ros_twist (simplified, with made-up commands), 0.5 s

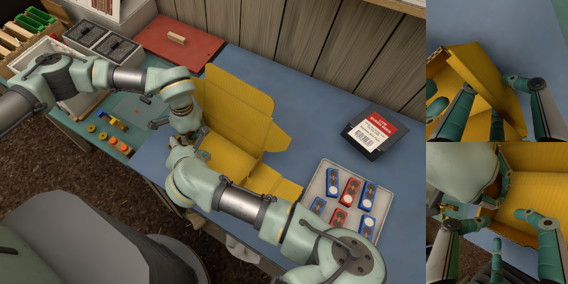R 451 36 870, 38 52 -76, -23 -75 -63, 55, tips 0 -21 141, 37 21 147, -37 21 146. L 522 72 821, -1 -4 -100, 11 99 -4, 6, tips 0 19 145, 6 -4 147, -7 -3 147. Base. Camera 265 -238 1524, 35 31 -88, 58 -81 -5

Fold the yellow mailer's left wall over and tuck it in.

right_twist: {linear: {x: -0.001, y: 0.000, z: 0.001}, angular: {x: 0.00, y: 0.00, z: 0.00}}
right_gripper: {position: 0.068}
right_thumb: {thumb_x: 0.000, thumb_y: -0.013, thumb_z: 0.002}
right_index: {index_x: 0.000, index_y: 0.000, index_z: 0.000}
right_middle: {middle_x: 0.000, middle_y: 0.000, middle_z: 0.000}
left_twist: {linear: {x: 0.000, y: 0.000, z: 0.000}, angular: {x: 0.00, y: 0.00, z: 0.00}}
left_gripper: {position: 0.045}
left_thumb: {thumb_x: 0.000, thumb_y: 0.033, thumb_z: 0.003}
left_index: {index_x: 0.037, index_y: -0.023, index_z: 0.000}
left_middle: {middle_x: -0.035, middle_y: -0.020, middle_z: 0.000}
cmd_vel: {linear: {x: 0.000, y: 0.000}, angular: {z: 0.000}}
